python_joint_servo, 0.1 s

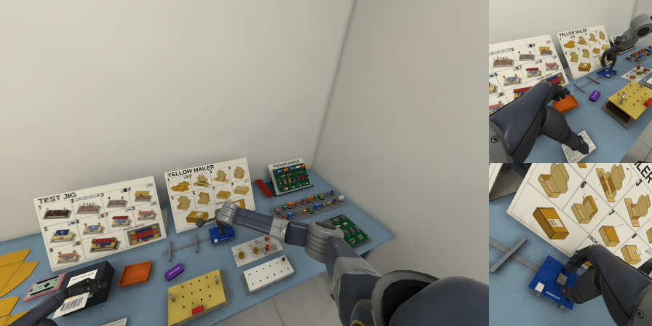R joints 26 57 -84 70 28 -59 53, 616 -100 56, 0 0 -100, 100 0 0, 31, tips 15 24 125, 24 70 125, 7 70 125, -10 40 66, -21 39 60. L joints 100 38 -77 95 90 -77 -27, 412 303 147, 0 -56 -83, -94 29 -19, 96, tips 15 12 123, 21 -106 124, 4 -106 125, -13 -107 122, -28 -104 102. Torso joints 650. Base. Camera 118 -30 714, 80 -30 -53, -35 -94 0
right.servo_j([0.449, 0.992, -1.461, 1.217, 0.486, -1.029, 0.929])
right.gripper.move(0.031)
right.move_thumb(0.015, 0.024, 0.125)
right.move_index(0.024, 0.070, 0.125)
right.move_middle(0.007, 0.070, 0.125)
right.move_ring(-0.010, 0.040, 0.066)
right.move_little(-0.021, 0.039, 0.060)
left.servo_j([1.748, 0.666, -1.336, 1.653, 1.562, -1.345, -0.472])
left.gripper.move(0.096)
left.move_thumb(0.015, 0.012, 0.123)
left.move_index(0.021, -0.106, 0.124)
left.move_middle(0.004, -0.106, 0.125)
left.move_ring(-0.013, -0.107, 0.122)
left.move_little(-0.028, -0.104, 0.102)
torso.move(0.650)
base.move(0.000, 0.000, 0.000)

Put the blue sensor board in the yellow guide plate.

right.servo_j([0.445, 0.980, -1.464, 1.204, 0.474, -1.016, 0.933])
right.move_index(0.024, 0.069, 0.125)
right.move_middle(0.007, 0.069, 0.125)
right.move_ring(-0.010, 0.040, 0.065)
left.servo_j([1.747, 0.666, -1.335, 1.653, 1.562, -1.345, -0.472])
